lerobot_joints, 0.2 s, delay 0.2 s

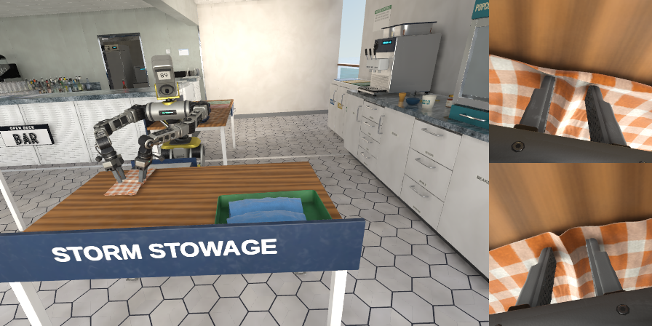R joints 80 26 -81 59 90 -82 -57, 577 -156 816, 1 21 -98, -100 2 0, 33. L joints 81 -4 -81 34 91 -78 -56, 581 -40 816, 0 -29 -96, 100 -2 1, 33. Torso joints 319. Base. Camera 1818 557 1377, -93 -4 -38, -2 100 -6
{"right_j1.pos": 80.0, "right_j2.pos": 26.4, "right_j3.pos": -81.3, "right_j4.pos": 59.1, "right_j5.pos": 90.3, "right_j6.pos": -82.3, "right_j7.pos": -57.5, "right_grip.pos": 30, "left_j1.pos": 81.1, "left_j2.pos": -4.3, "left_j3.pos": -81.0, "left_j4.pos": 33.6, "left_j5.pos": 90.9, "left_j6.pos": -77.8, "left_j7.pos": -55.7, "left_grip.pos": 30, "t1.pos": 318.8, "forward.pos": 0.0, "left.pos": 0.0, "turn_left.pos": 0.0}

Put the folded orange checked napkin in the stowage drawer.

{"right_j1.pos": 79.8, "right_j2.pos": 26.1, "right_j3.pos": -81.4, "right_j4.pos": 58.7, "right_j5.pos": 90.3, "right_j6.pos": -82.4, "right_j7.pos": -57.7, "right_grip.pos": 25, "left_j1.pos": 81.0, "left_j2.pos": -5.1, "left_j3.pos": -81.1, "left_j4.pos": 32.0, "left_j5.pos": 90.8, "left_j6.pos": -77.9, "left_j7.pos": -56.0, "left_grip.pos": 25, "t1.pos": 318.5, "forward.pos": 0.0, "left.pos": 0.0, "turn_left.pos": 0.0}
